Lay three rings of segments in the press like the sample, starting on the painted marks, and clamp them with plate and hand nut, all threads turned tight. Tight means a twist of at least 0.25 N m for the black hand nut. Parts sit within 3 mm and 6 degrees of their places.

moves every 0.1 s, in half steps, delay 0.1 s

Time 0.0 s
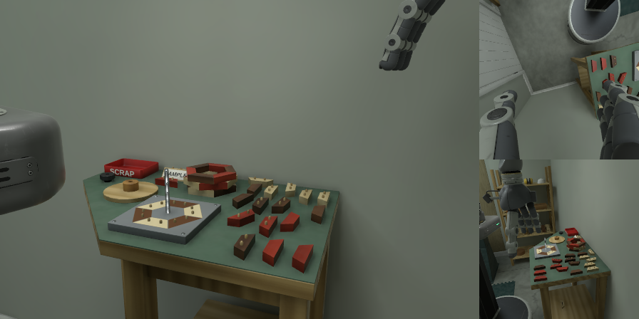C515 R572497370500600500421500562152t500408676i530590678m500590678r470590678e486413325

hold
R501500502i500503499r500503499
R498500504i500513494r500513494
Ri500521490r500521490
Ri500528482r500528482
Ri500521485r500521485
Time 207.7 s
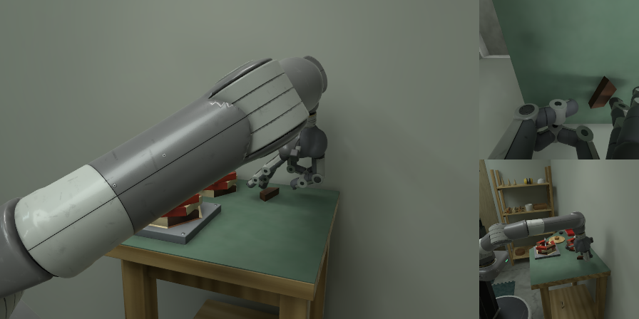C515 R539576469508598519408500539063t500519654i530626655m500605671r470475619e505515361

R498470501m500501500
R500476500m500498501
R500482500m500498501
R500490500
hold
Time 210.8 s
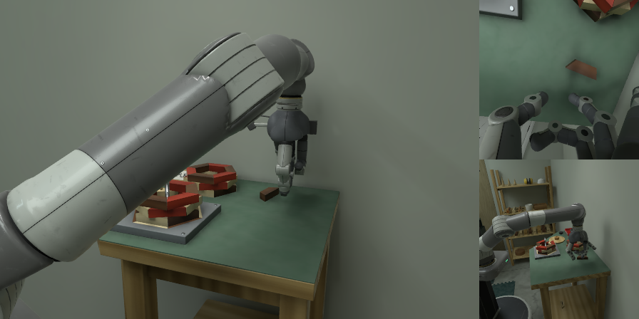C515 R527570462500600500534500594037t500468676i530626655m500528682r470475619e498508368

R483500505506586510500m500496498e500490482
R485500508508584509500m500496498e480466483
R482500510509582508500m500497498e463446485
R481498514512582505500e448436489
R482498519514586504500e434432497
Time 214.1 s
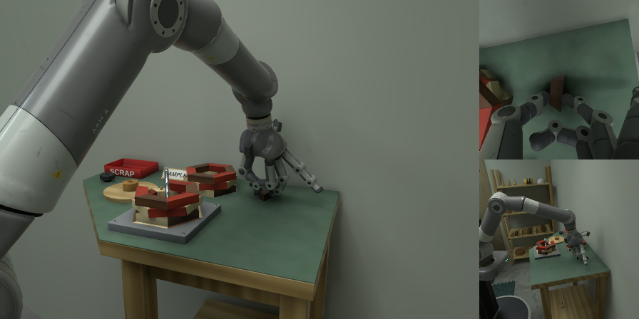C515 R517579474514596522583500444020t500471677i530626655m500514676r470475619e467484373

Rt500511497
Rt500513496
Rt500514496
hold
R502500499
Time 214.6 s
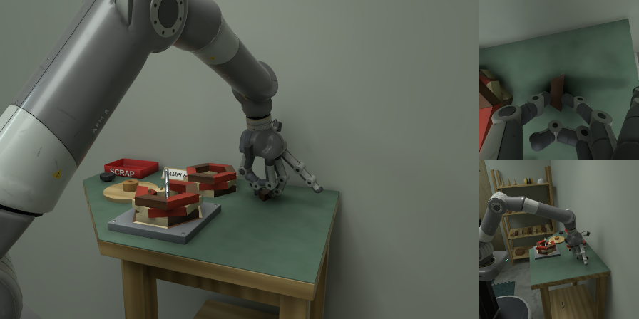C515 R517579474514596522583500444019t500473676i530626655m500515677r470475619e467484373

hold
hold
hold
R500486500
R500468500
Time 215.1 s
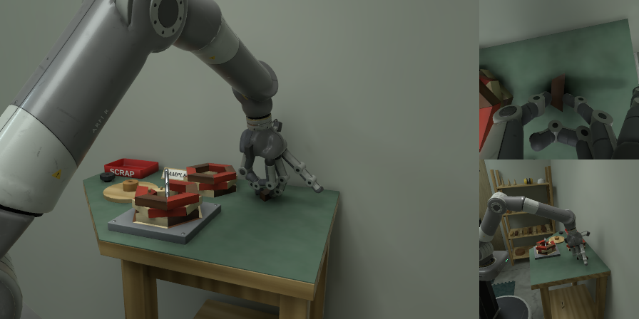C515 R517579474514597522583500444019t500474676i530626655m500516677r470475619e467484373

R493436498500492500500
R483410496500478500500
R464406486500454500500
R447422480498430501500
R438452477498416501500e500486460
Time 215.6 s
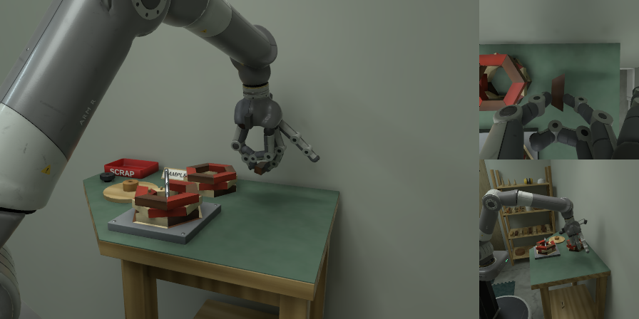C515 R512559472509596525595500468019t500475676i530626655m500517678r470475619e463479367

R433482479498410501500e508492467
R432498477498408501500e512498474
R432500477498408501500e514502482
R431502478500408503500e516506491
R431502478500410503500e519508497
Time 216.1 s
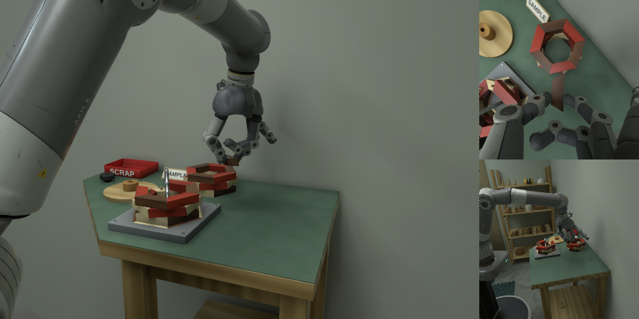C515 R493554465488597523586499551019t500475676i530626655m500517678r470475619e464477359

R431502478498410501500e520510504
R431502478498408501500
R429502480498408501500
R429502480498408501500
R429502480497408500500
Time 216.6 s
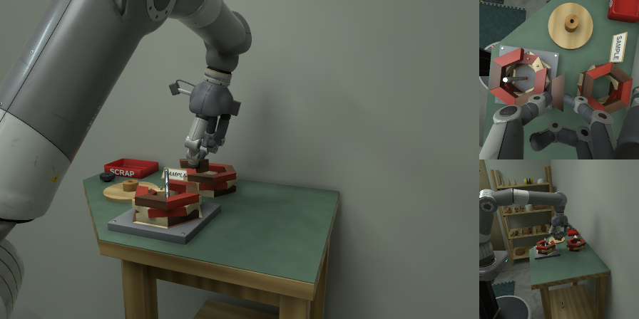C515 R473554459475597505517499599019t500475676i530626655m500517678r470475619e467479359

R429504480497410500500
R430508481498414501500e507512523
R436512482498422501500
R457516487498444501500
R475514493498468501500
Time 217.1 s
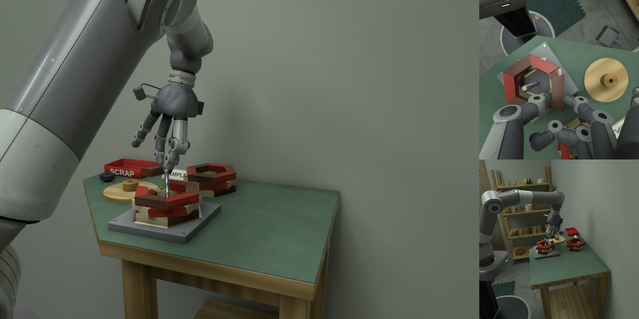C515 R455556453479597485441500581019t500475676i530626655m500517678r470475619e468481365

R490510495
R497504500500498500500
hold
hold
R502508499500504500500
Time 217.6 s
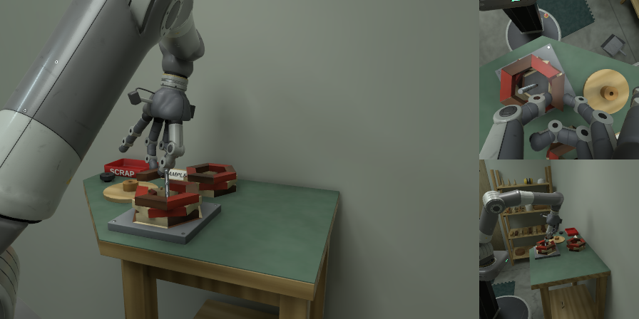C515 R453558453481597483434500575019t500475676i530626655m500517678r470475619e468482366

R500514497500506500500
R500518497
R502518496
R505514493
R508508493
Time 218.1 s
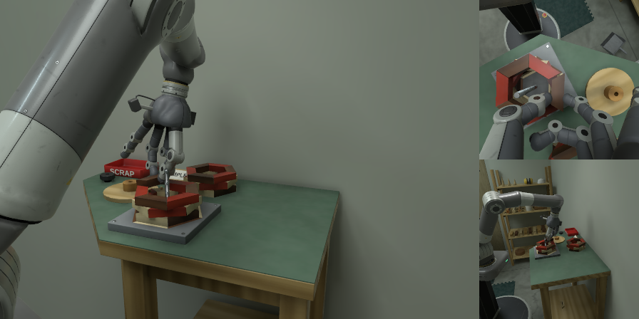C515 R453562452480597483436500577019t500475676i530626655m500517678r470475619e469482366

R506506495
R503506497
R500506500
R500508500
R500508500
